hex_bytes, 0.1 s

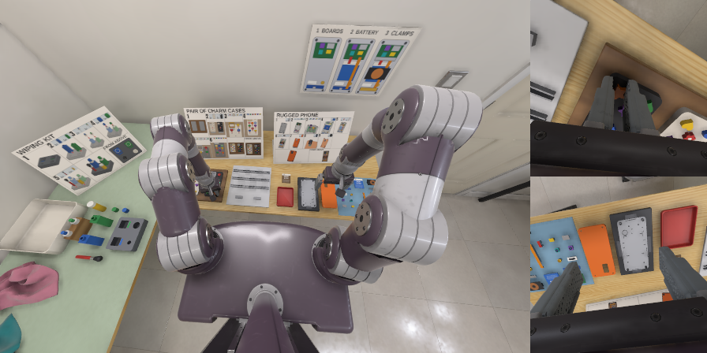R 264 658 314, 0 100 0, -100 0 6, 94. L -268 867 378, 0 100 1, -97 0 -24, 17. Base. Camera 1708, 0 87 48, 100 0 0

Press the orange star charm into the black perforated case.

7FA8028028008008000007F98007DC800800800FF0800800800
